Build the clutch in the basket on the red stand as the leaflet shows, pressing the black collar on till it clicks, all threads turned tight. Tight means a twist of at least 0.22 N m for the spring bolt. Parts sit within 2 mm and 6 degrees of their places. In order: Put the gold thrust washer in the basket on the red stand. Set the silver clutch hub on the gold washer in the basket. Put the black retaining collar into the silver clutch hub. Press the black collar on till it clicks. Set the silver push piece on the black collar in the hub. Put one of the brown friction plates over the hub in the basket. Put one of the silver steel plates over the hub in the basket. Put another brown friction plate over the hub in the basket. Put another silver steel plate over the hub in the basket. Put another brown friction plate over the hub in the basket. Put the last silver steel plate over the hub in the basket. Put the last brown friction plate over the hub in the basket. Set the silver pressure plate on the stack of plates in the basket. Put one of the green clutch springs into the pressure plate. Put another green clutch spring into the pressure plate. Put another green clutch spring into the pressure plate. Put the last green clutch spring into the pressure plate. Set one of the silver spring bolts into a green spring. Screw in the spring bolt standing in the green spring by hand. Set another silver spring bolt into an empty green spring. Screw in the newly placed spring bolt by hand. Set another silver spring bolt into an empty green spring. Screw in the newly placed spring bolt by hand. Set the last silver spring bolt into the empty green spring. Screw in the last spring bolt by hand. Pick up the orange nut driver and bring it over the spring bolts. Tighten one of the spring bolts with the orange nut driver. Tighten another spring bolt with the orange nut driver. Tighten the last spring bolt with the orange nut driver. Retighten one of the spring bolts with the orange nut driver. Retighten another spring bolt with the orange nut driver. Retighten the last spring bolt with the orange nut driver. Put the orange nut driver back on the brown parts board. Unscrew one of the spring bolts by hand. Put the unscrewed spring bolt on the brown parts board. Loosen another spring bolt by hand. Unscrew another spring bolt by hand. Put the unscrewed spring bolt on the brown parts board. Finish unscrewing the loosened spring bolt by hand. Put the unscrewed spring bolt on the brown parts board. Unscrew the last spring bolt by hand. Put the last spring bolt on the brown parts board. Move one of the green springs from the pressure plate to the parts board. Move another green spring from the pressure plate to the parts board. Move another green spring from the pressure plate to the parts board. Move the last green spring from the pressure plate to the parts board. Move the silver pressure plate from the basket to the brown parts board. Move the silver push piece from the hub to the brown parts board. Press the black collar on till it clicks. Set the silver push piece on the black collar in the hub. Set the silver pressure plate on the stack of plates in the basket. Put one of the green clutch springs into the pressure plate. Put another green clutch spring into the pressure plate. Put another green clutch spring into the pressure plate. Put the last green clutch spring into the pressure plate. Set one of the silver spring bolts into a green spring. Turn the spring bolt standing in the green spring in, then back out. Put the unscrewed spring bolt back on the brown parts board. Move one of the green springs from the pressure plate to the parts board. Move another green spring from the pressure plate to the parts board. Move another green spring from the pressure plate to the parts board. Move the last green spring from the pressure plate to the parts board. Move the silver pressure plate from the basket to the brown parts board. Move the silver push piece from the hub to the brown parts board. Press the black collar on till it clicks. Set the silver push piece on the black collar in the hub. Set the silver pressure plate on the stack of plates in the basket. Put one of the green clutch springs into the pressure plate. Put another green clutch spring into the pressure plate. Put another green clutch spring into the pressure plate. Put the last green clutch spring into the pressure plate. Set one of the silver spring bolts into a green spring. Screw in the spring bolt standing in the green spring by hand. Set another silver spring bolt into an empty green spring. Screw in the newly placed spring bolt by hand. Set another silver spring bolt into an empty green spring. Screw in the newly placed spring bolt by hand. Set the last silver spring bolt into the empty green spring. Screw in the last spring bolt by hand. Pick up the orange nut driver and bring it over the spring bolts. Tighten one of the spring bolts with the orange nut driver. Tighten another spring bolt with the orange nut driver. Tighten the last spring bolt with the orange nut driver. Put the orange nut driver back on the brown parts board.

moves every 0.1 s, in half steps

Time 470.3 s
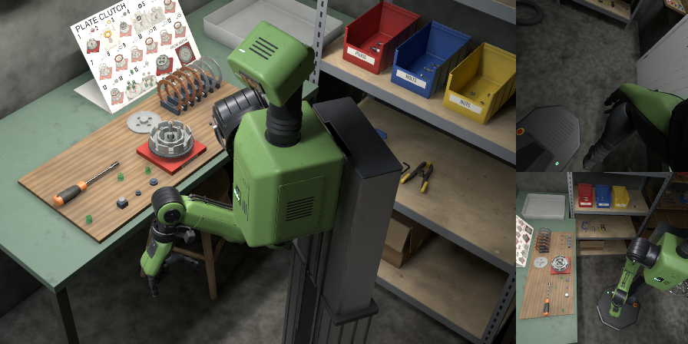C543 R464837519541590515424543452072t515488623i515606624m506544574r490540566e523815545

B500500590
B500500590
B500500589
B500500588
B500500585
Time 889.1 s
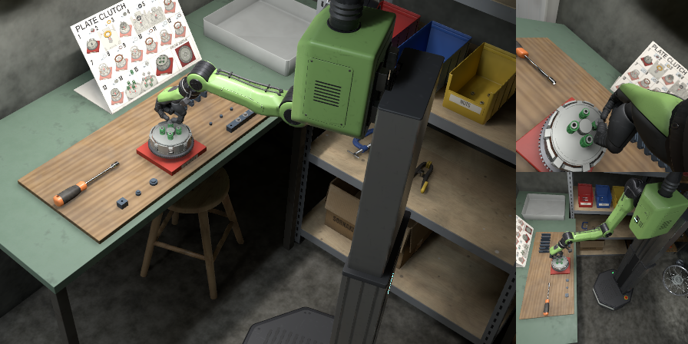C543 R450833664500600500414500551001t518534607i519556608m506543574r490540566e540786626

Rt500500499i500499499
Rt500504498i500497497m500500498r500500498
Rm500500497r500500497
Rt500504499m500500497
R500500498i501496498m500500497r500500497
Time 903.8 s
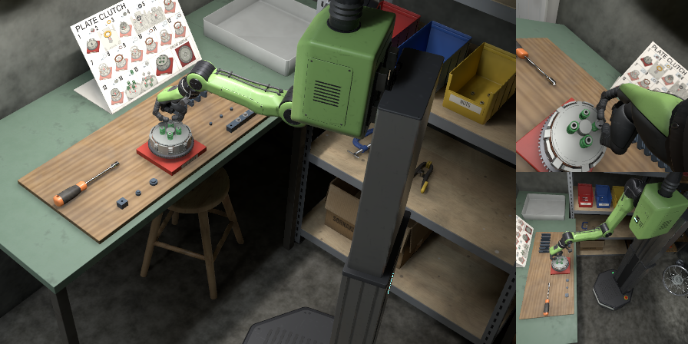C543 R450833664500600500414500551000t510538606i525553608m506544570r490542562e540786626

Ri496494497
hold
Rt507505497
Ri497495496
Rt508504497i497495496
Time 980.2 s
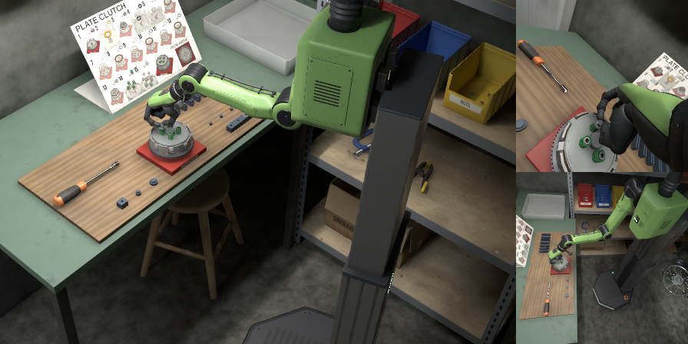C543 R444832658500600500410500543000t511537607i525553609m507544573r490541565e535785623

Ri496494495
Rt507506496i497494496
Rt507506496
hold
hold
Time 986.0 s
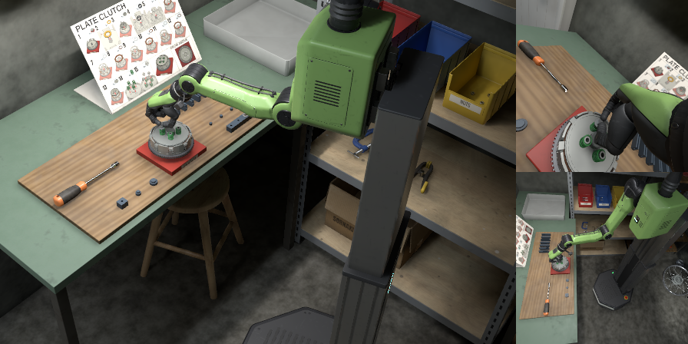C543 R445832658500600500410500543000t517534606i519554608m507545563r490542556e535785623

hold
Rt501504498i501498498m500500501r500500501
Rt500498500i500504500m500500502r500499502
Rt499498500i501505500m500500503r500499503
Rt496498500i503503500m500500503
Rt493500500i506500500r500500502
Rt492501500i507497500m500500502
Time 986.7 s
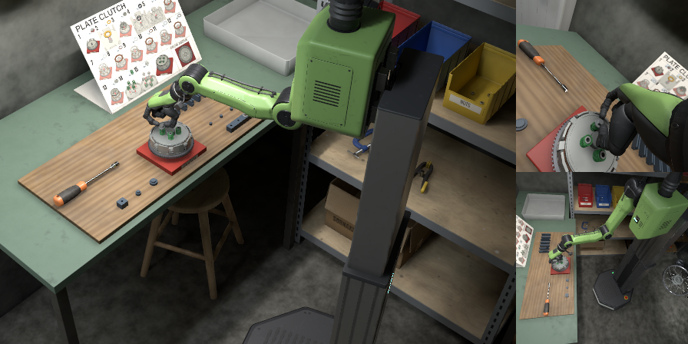C543 R445833658500600500410500543003t512533606i524558608m507545567r490542559e536785623

Rt494502500i504496500r500500502
Rt499504499i500495499m500500502
Rt504507499i496492498
Rt506509498i495491497
Rt506505499i496493497
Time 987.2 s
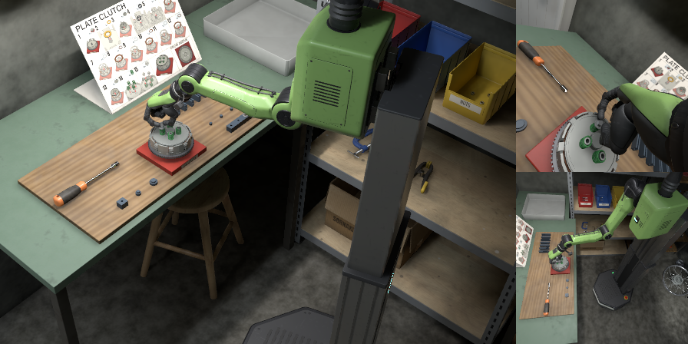C543 R444832658500600500410500543000t510537607i524553609m507545569r490542561e535785623

Rt506505498
Rt507505497r500500501
Rm500500501
Rt506506497i497494496
Rt506506496
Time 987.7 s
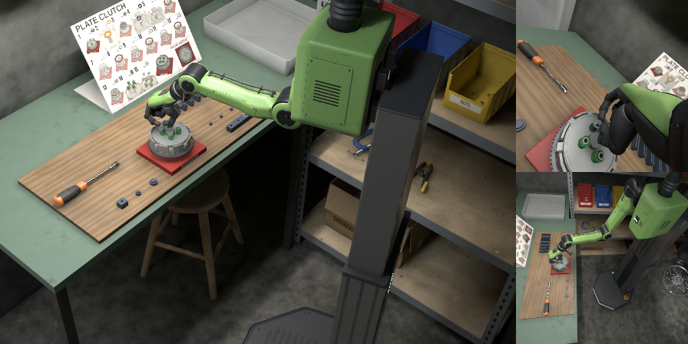C543 R444832658500600500410500543000t513537607i521553609m507545570r490542562e535785623

Rt507506496
hold
Rt506506497
Rt503497500i499502500
Rt504496500i499506500
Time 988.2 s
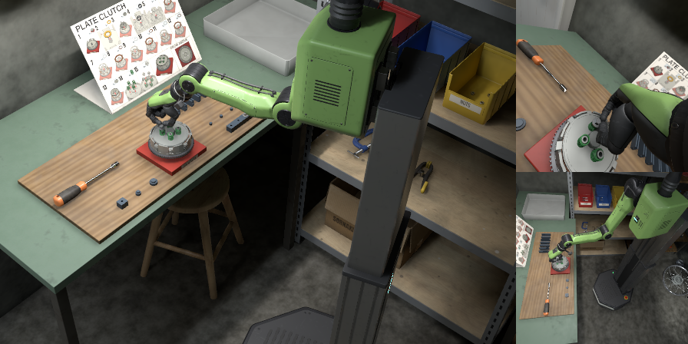C543 R445833658500600500410500543000t516536606i519553608m507545570r490542562e535785623

Rt503495500
Rt499498500i502504500
Rt494500500i506500500
Rt491501500i508498500
Rt492502500i506497500
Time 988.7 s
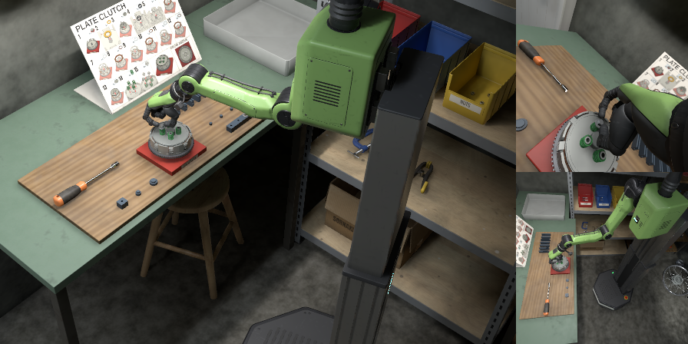C543 R445833658500600500410500543002t511533606i526557608m507545570r490542562e535785623

Rt496503500i501496500
Rt502506499i497493498
Rt506509498i495491497
Rt507506498
hold
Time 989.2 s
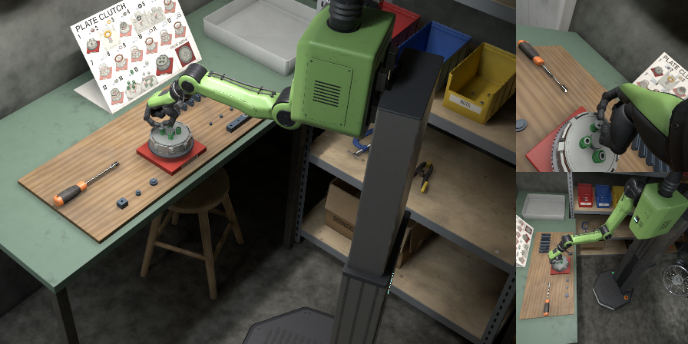C543 R444832658500600500410500543000t511537607i525553609m507545570r490542562e535785623

hold
Rt506505497i496493496
Rt507505497
Ri497494495
Rt506506496
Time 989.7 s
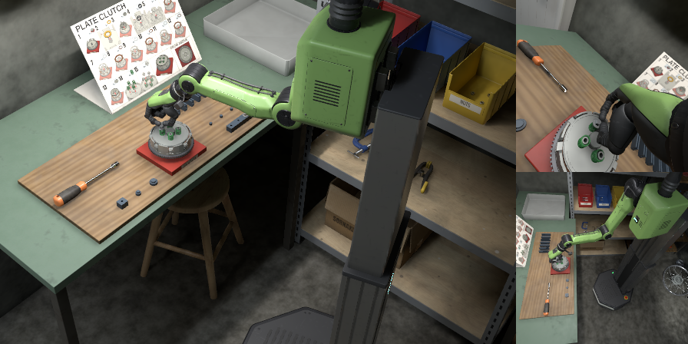C543 R444833658500600500410500543000t514537607i521553608m507545570r490542562e535785623

Rt506506496i499494496
hold
Rt503498500i498501500
Rt503497500i498504500
Rt503495500i499506500
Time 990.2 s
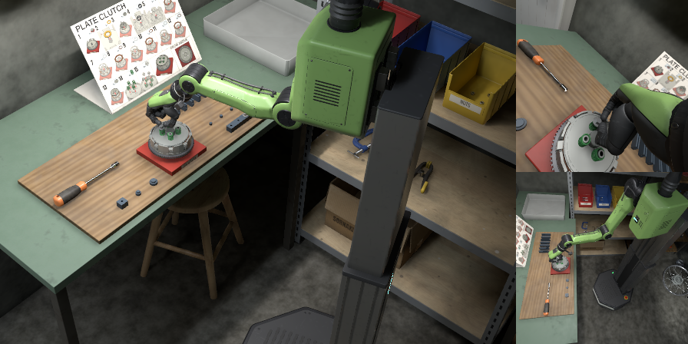C543 R445833658500600500410500543001t517534606i519555608m507545570r490542562e536785623

Rt501497500i501505500
Rt496499500i504502500
Rt492501500i507499500
Rt491502500i507497500
Rt494503500i504496500
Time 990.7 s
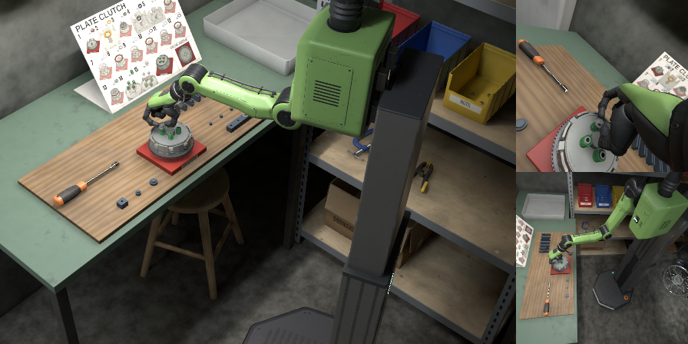C543 R445833658500600500410500543002t509533606i526557608m507545570r490542562e535785623

Rt500505499i500494499
Rt505508498i496492497
Rt507509498i495491497
Rt506505499i496493497
hold
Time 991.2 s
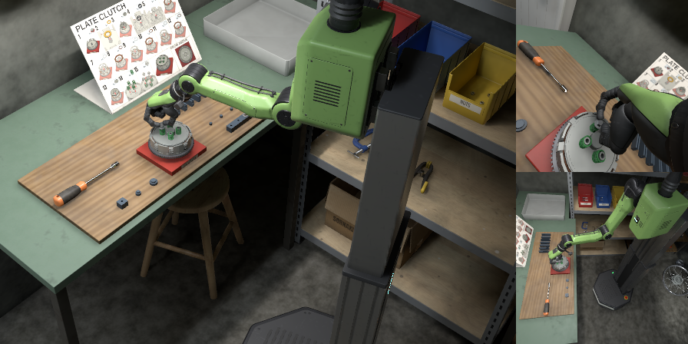C543 R444832658500600500410500543000t511537607i526552609m507545570r490542562e535785623

Rt506505497i495494495
Rt507505497
hold
Rt507506496i498494496
Rt506506496
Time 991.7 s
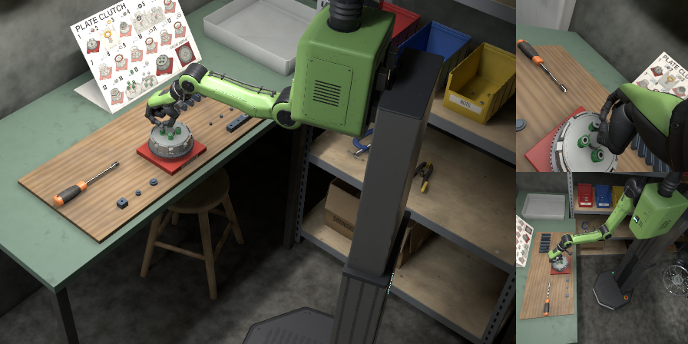C543 R445833658500600500410500543000t515537606i520553608m507545570r490542562e535785623

hold
Rt505506497
Rt503497500i499503500
Rt504496500i499506501
Rt503495500
Rt498498500i502504500
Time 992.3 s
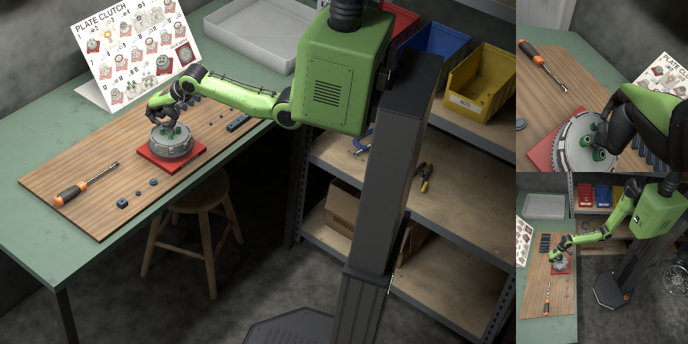C543 R445833658500600500410500543003t518533606i518558608m507545570r490542562e536785623

Rt493500500i506500500
Rt491501501i509497500
Rt493502500i506496500
R500500500t497504500i501495499
Rt503507498i496493497
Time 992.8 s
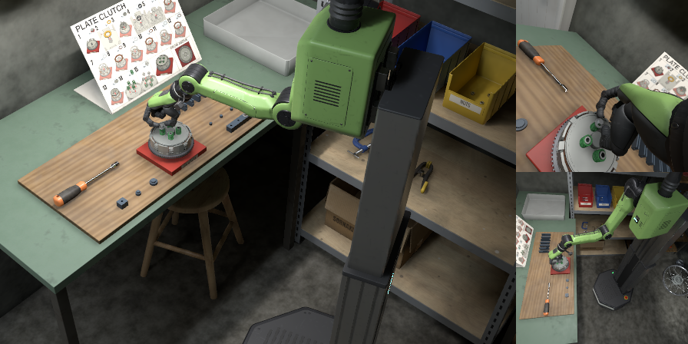C543 R445833658500600500410500543000t509535606i527555608m507545570r490542562e535785623

Rt506509498i495491497
Rt507506498
Rt506505498
Ri496494496
Rt506505497
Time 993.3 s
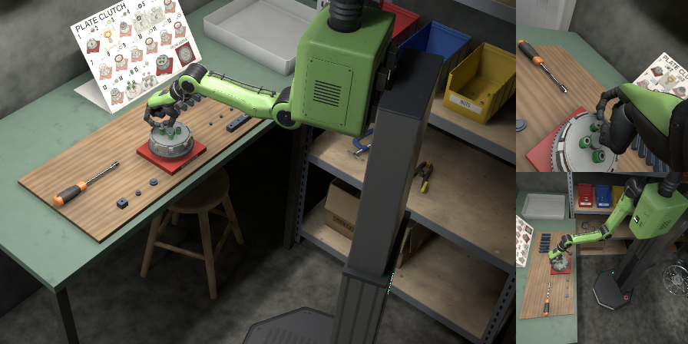C543 R444832658500600500410500543000t511537607i526552609m507545570r490542562e535785623

Rt507505496i495494495
Rt508506496
Rt508506496
Rt507507496i500494496
hold
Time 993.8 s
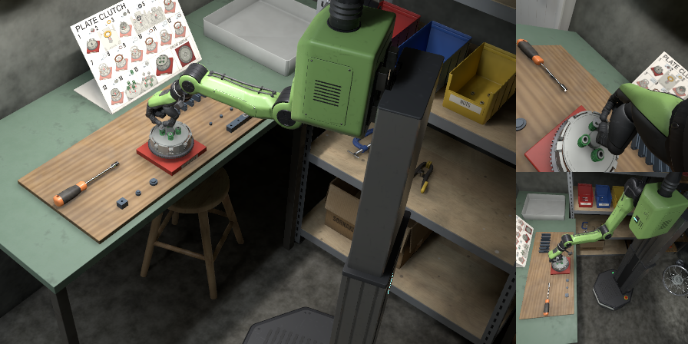C543 R445833658500600500410500543000t516536606i520553608m507545570r490542562e535785623

Rt503498500i499502500
Rt503497500i499505500
Rt502496500i498506500
Rt499498500i501504501
Rt495499500i505501500
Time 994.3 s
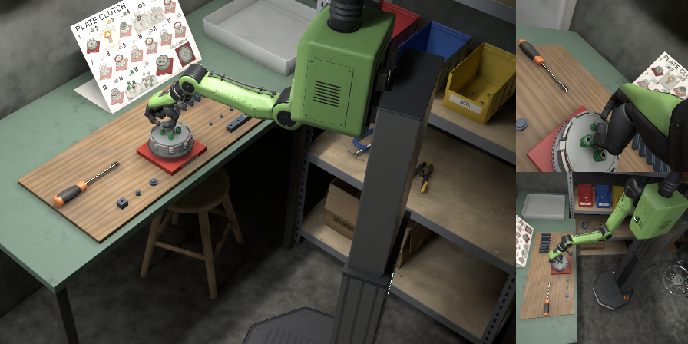C543 R445833657500600500410500543004t518533606i519558608m507545570r490542562e536785623

Rt492501500i508498500
Rt491502500i507497500
Rt495503500i503496500
Rt501506499i498493498
Rt506508498i495491497
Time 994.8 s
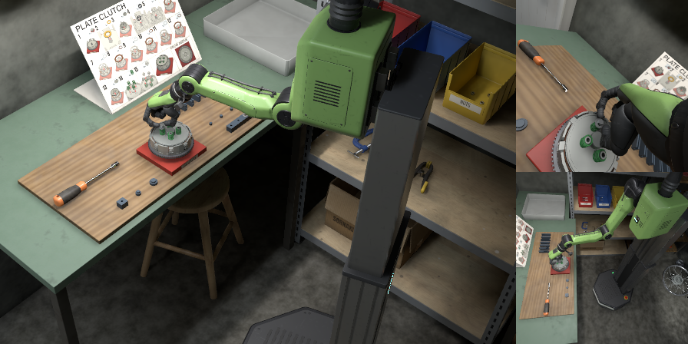C543 R445833658500600500410500543000t509536606i526554608m507545570r490542562e535785623

Rt506508498i495491497
Rt506505499i496493497
Rt506505498
Rt507505497
Ri495494495
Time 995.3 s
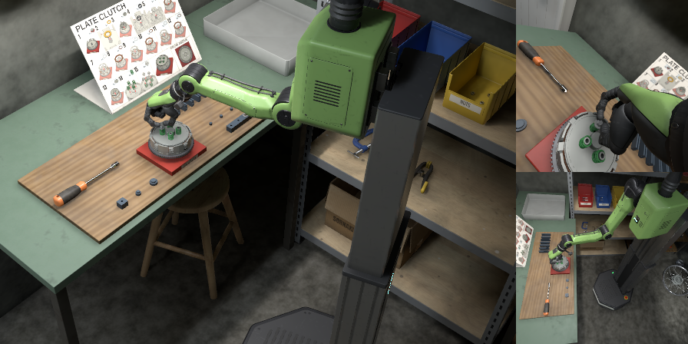C543 R444832658500600500410500543000t511536607i526552609m507545570r490542562e535785623

Rt507506496
Rt507507496i496494495
hold
Rt505508495i500494496
hold
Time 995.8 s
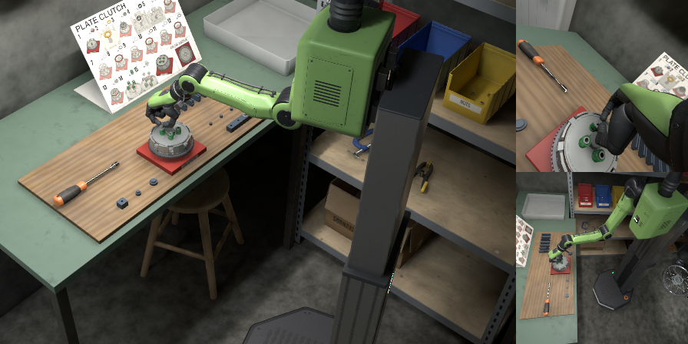C543 R445833658500600500410500543000t516534607i519553608m507545570r490542562e535785623

Rt502499499i499503500
Rt502498499i499505500
Rt501498499i500505500
Rt497499500i504503500
Rt492500500i507499500
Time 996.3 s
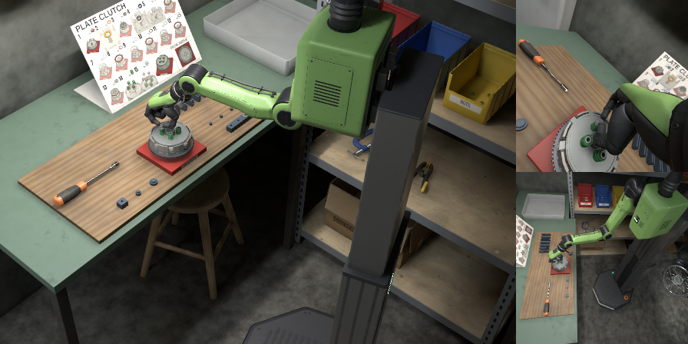C543 R445833658500600500410500543004t517533606i520559608m507545570r490542562e536785623

Rt491501500i508497500
Rt493502500i504496500
Rt499504500i500495499
Rt504507499i496492498
Rt506509498i495491497
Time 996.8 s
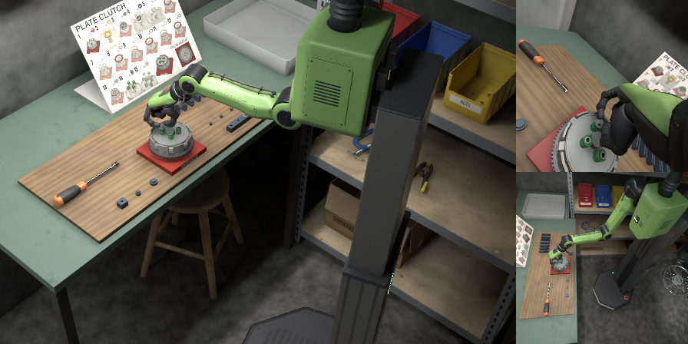C543 R444833658500600500410500543000t510537606i526553608m507545570r490542562e535785623

Rt506505498i496493497
hold
Rt506505497
Rt507506497i496494495
hold
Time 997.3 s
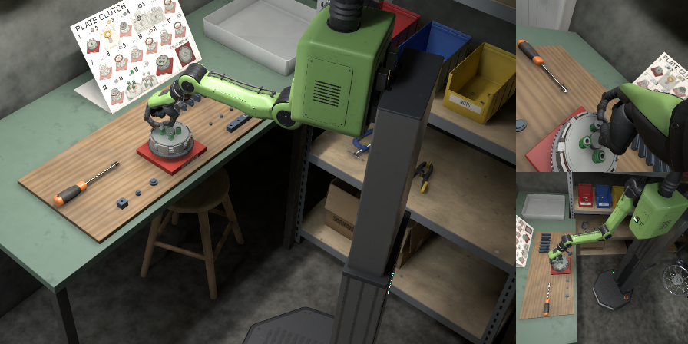C543 R444833658500600500410500543000t512536607i524553609m507545570r490542562e535785623

Rt507506496
Rt507507496i498493495
hold
Rt505508496i499493496
Rt502499499i499501500
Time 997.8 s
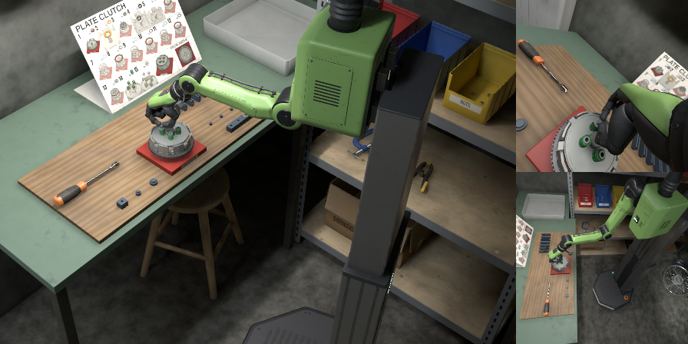C543 R445833658500600500410500543000t517535607i519554608m507545570r490542562e535785623

Rt502498499i499504500
Ri499505500
Rt498498500i502504500
Rt494500500i506501500
Rt491501500i508497500
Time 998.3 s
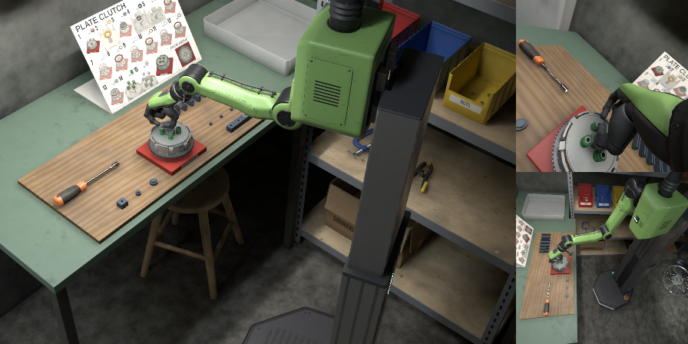C543 R445833658500600500410500543004t516532606i521559608m507545570r490542562e536785623

Rt491502500
Rt496503500i502495499
Rt502506499i498493498
Rt506509498i495491497
Rt507506498i495493497
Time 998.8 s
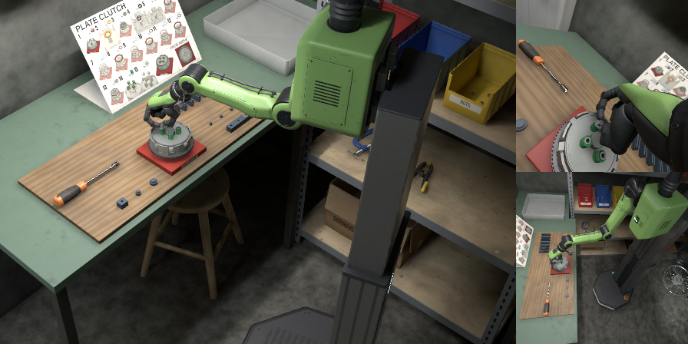C543 R444833658500600500410500543000t510538606i526552608m507545570r490542562e535785623

Rt506505498
hold
Rt506505497i498494496
Rt506505497
Rt506506496i498494496
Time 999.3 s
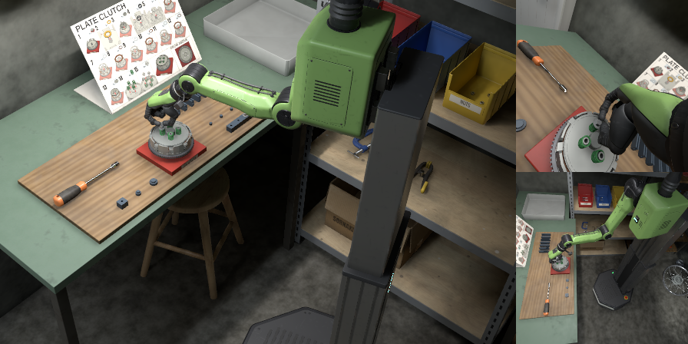C543 R444833658500600500410500543000t513537607i522553609m507545570r490542562e535785623

Rt506506496
Rt506506496
hold
Rt503497500i499501500
Rt504496500i499504500
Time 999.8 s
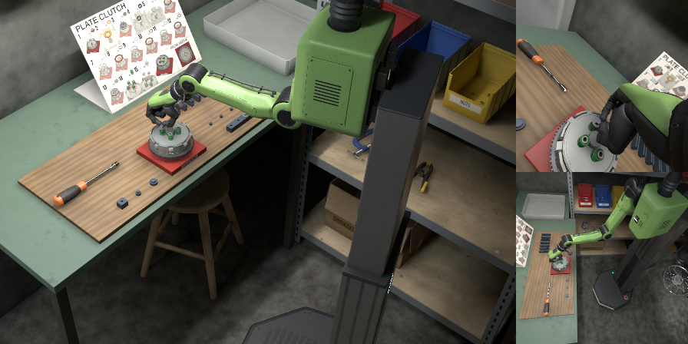C543 R445833658500600500410500543000t515537606i520553608m507545570r490542562e536785623

Rt504495500i499506500
Rt501497500
Rt496499500i504502500
Rt491501500i507499500
Rt491502500i508497500
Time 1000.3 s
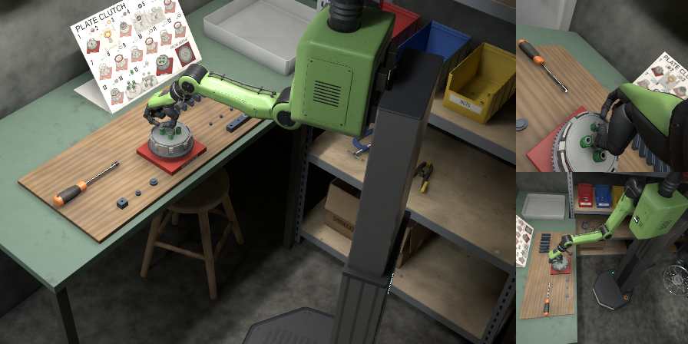C543 R444833658500600500410500543004t514532606i523558608m507545570r490542562e535785623

R500500500t494503500i504496500
Rt500505499i500494499
Rt505508498i496492497
Rt506509498i494491497
Rt506505499i496493497
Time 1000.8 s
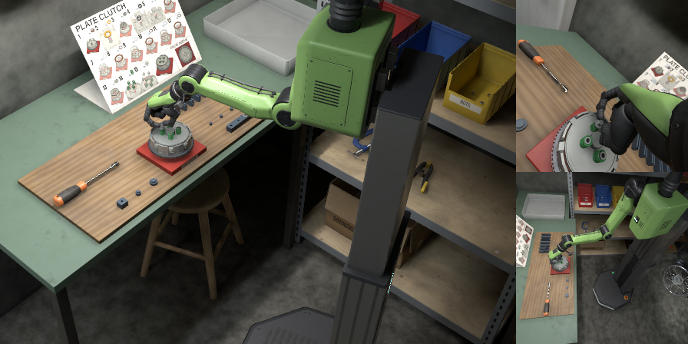C543 R444833658500600500410500543000t510537606i525553608m507545570r490542562e535785623

Ri497493496
Rt506505497i498494496
Rt506506496i496494495
hold
Rt507506496i498494496
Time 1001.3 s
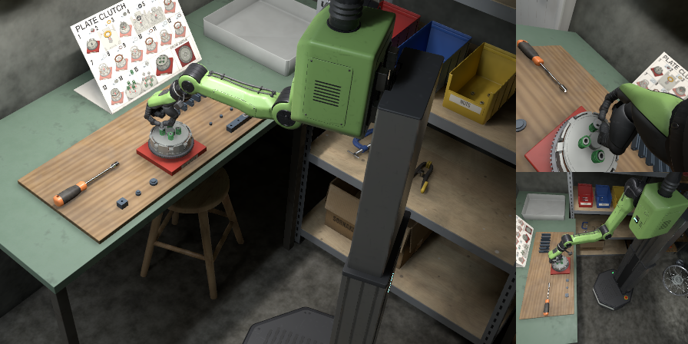C543 R444833658500600500410500543000t513537607i522553608m507545570r490542562e535785623

Ri498494496
hold
hold
Rt503497500i499503500
Rt503496500i499506501
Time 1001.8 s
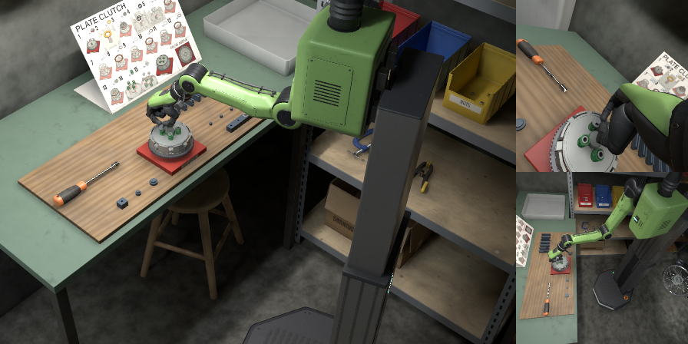C543 R445833658500600500410500543000t515537606i519553607m507545570r490542562e535785623

Rt503495500
Rt499498500i503504500
Rt494500500i507500500
Rt491502501i509497500
Rt492502500i505496500
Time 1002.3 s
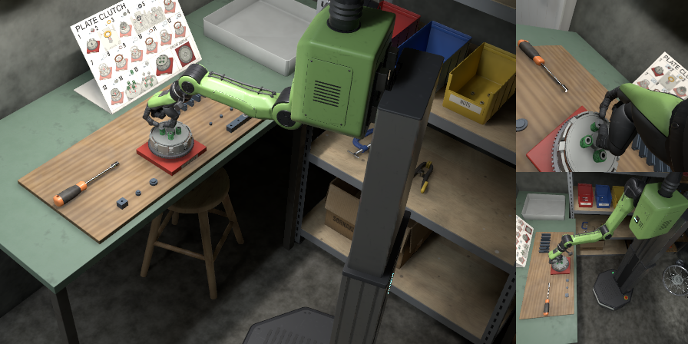C543 R444833658500600500410500543003t512533606i525557608m507545570r490542562e535785623

Rt497504500i500495499
Rt503507499i496493498
Rt506509498i495491497
Rt507506498i496493497
hold
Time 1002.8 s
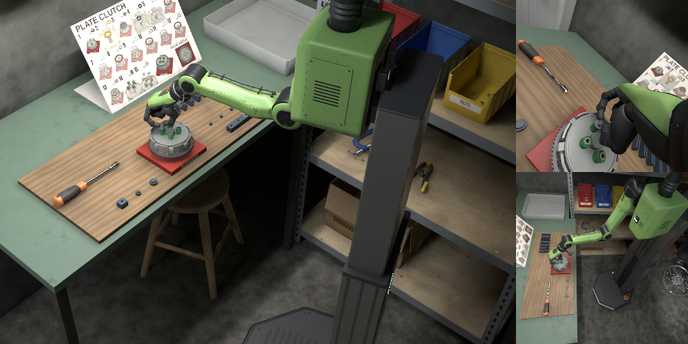C543 R444833658500600500410500543000t510537607i525552609m507545570r490542562e535785623

hold
Rt506505497
Rt507505496i496494495
Rt507506496
Rt507506496i497494496
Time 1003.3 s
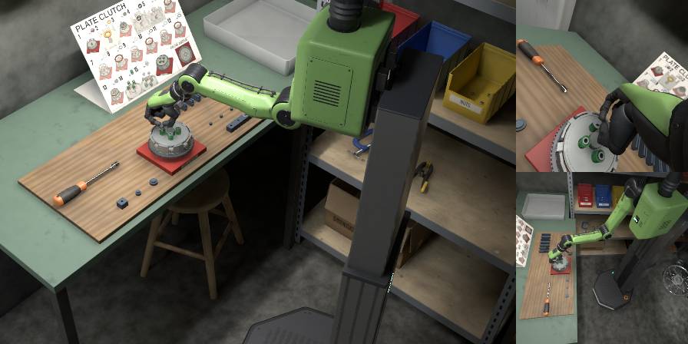C543 R444833658500600500410500543000t514537607i521553608m507545570r490542562e535785623

hold
Rt506506497
Rt503497500i499502501
Ri499505501
Rt503495500i499507501
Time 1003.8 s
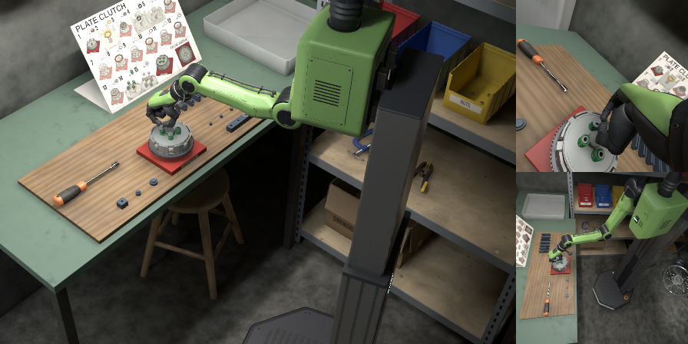C543 R445833658500600500410500543000t516535606i519554608m507545570r490542562e535785623

Rt500497500i501505500
Rt496499500i505501500
Rt492501500i508498500
Rt491502500i507497500
R500500500t495503500i503496500
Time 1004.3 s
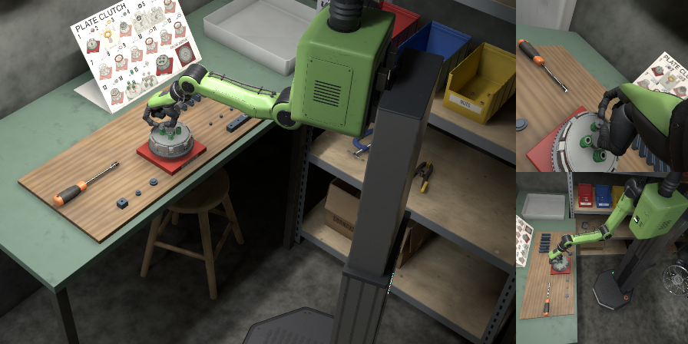C543 R444833658500600500410500543003t510533606i526557608m507545570r490542562e535785623

Rt501506499i498493498
Rt505509498i495491497
Rt506509497i495491496
Rt506505498i496493496
hold
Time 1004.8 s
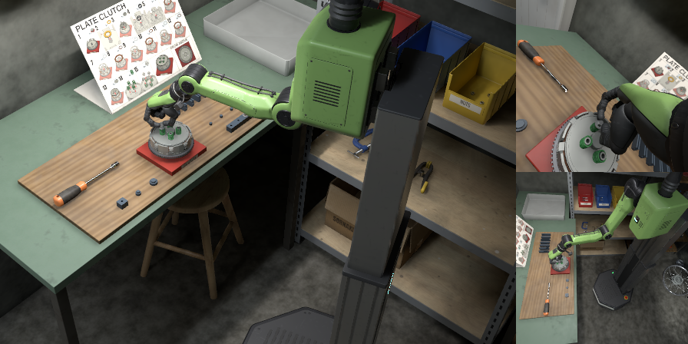C543 R444833658500600500410500543000t510537607i525552609m507545570r490542562e535785623

Rt507505497
Ri497494496
Rt507506496
Rt507506496i497494495
Rt507506496
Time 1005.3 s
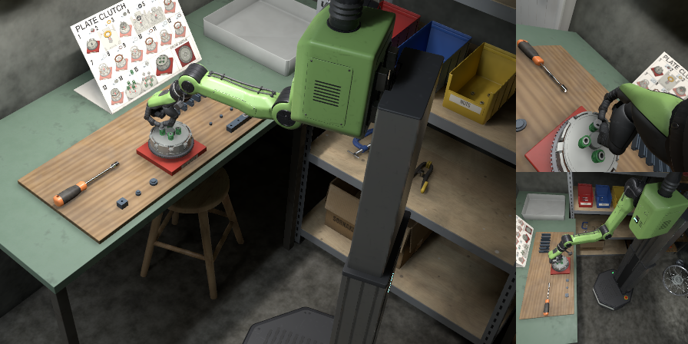C543 R444833658500600500410500543000t513536607i523553609m507545570r490542562e535785623

Ri498494496
hold
Rt504497500i498503500
Rt504496500i498506500
Rt502496500i499506500
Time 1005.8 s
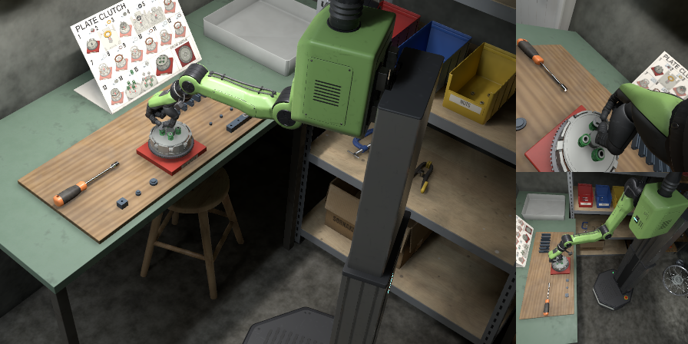C543 R445833658500600500410500543001t517534606i519555608m507545570r490542562e535785623

Rt497498500i503503500
Rt493500500i507499500
Rt491501500i508497500
Rt493502500i504496500
Rt498504500i500495499
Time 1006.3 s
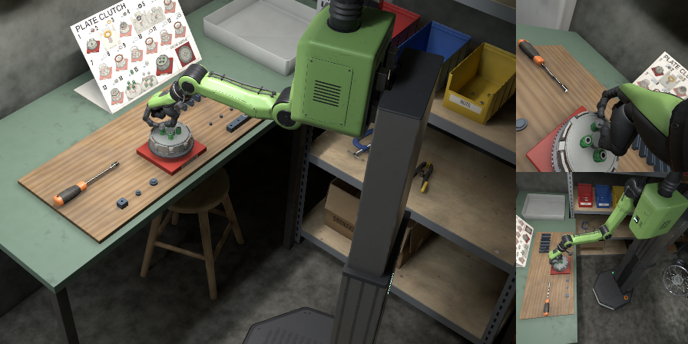C543 R444833658500600500410500543002t509534606i527556608m507545570r490542562e535785623

Rt504508499i496492498
Rt507509498i495491497
Rt506505498i496493497
Rt506505498
Rt506505497
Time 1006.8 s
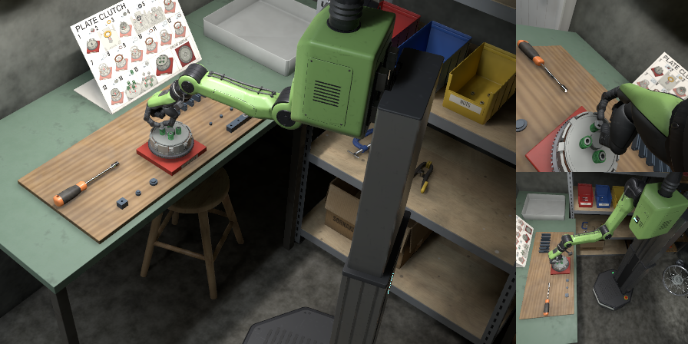C543 R444833658500600500410500543000t511537607i525552608m507545570r490542562e535785623

Rt507505497
Ri495494495
Rt508506496
Ri497494496
Rt506506497i500495498
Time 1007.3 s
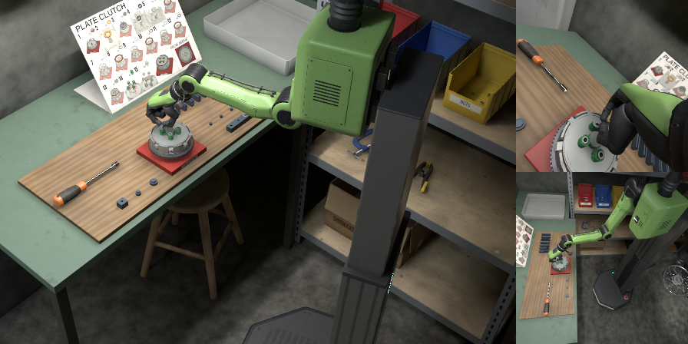C543 R445833658500600500410500543000t515537606i519552607m507545570r490542562e535785623

Ri501495498
Rt503497500i499503501
Rt503496500i499506501
Rt503495500
Rt499498500i502504500
Rt495500500i506500500
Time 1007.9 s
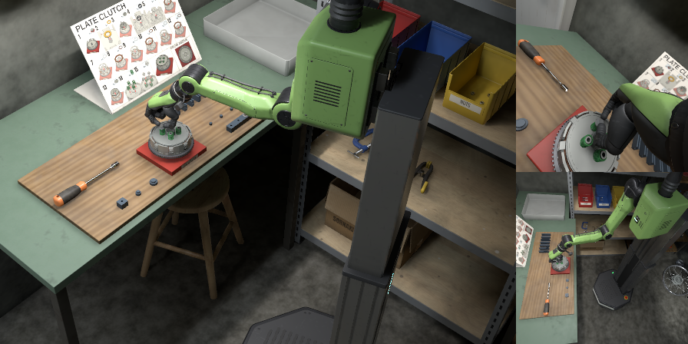C543 R445833657500600500410500543004t518532606i519558608m507545570r490542562e535785623

Rt491501500i508498500
Rt491502500i506497500
Rt496503500i502496499
Rt503506499i498493498
Rt506509498i495491497
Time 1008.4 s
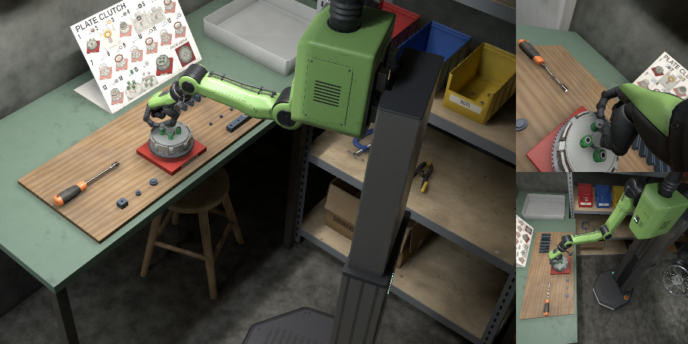C543 R444833658500600500410500543000t509536606i526553608m507545570r490542562e535785623

Rt507507498i495492497
Rt506505498
Ri497494496
Rt506506497
Rt506506496
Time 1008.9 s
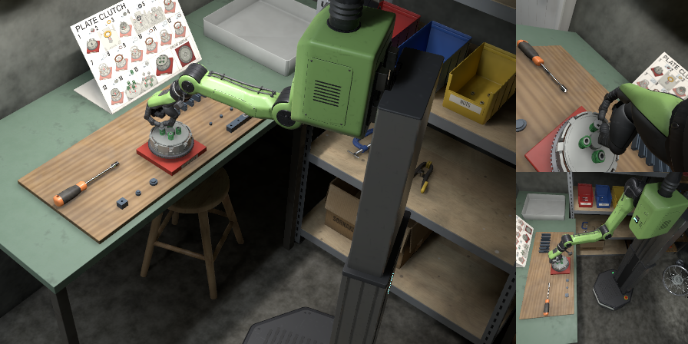C543 R444833658500600500410500543000t512537607i523553609m507545570r490542562e535785623

Rt507506496i498494495
hold
Rt507506496
Ri499494496
Rt503498500i498501500
